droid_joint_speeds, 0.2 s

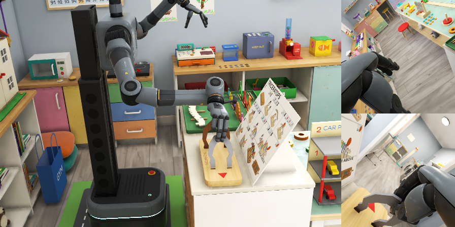R joints 11 54 -9 80 -6 -92 82, 489 -676 141, -15 -41 -90, 12 -91 39, 0, tips 17 37 123, 24 54 124, 6 52 125, -14 43 56. L joints 4 67 27 132 70 -97 30, 467 387 358, 0 0 -100, -100 0 0, 96, tips 17 13 122, 29 -106 123, 6 -107 125, -18 -107 121. Torso joints 636. Base. Camera 344 -1961 814, -2 92 -40, 100 0 -6

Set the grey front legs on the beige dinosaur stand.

[-0.01, -0.01, -0.04, -0.01, -0.03, 0.04, 0.00, 1.00, 0.000, 0.000, 0.000, 0.000, 0.000, 0.000, 0.000, 0.000, 0.000, 0.000, 0.000, 0.000, 0.00, 0.00, 0.01, 0.00, 0.00, 0.00, 0.00, 0.00, 0.000, 0.000, 0.000, 0.000, 0.000, 0.000, 0.000, 0.000, 0.000, 0.000, 0.000, 0.000, 0.000, 0.000, 0.000, 0.00]
